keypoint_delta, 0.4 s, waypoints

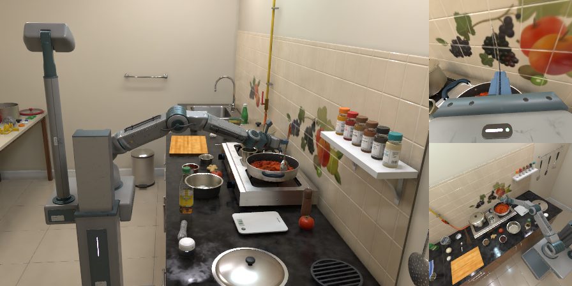R 367 557 1740, 83 21 52, 53 1 -85, 1. Base. Camera 861, 1 31 95, 100 -3 0

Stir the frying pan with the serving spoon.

R410499491502500497497500505 B500500500
